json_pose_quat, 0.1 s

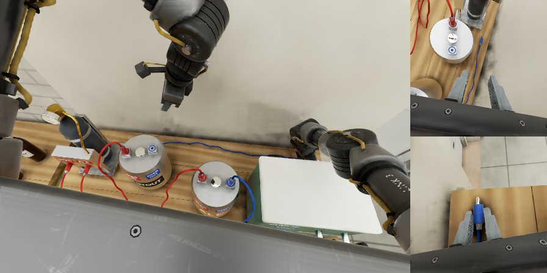R 565 -421 776, 13 -55 -82, -97 -24 0, 20. L 471 196 1169, 9 43 -90, 98 12 15, 36. Base. Camera 116 12 1600, 50 9 -86, 18 -98 0
{"right": {"position": [0.565, -0.421, 0.776], "rotation": [0.183, 0.751, -0.590, 0.233], "gripper": 0.020}, "left": {"position": [0.471, 0.196, 1.169], "rotation": [0.110, -0.632, -0.741, -0.198], "gripper": 0.036}, "base": [0.000, 0.000, 0.000]}

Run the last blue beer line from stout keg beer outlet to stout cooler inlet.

{"right": {"position": [0.565, -0.422, 0.775], "rotation": [0.183, 0.752, -0.590, 0.233], "gripper": 0.000}, "left": {"position": [0.471, 0.195, 1.169]}}
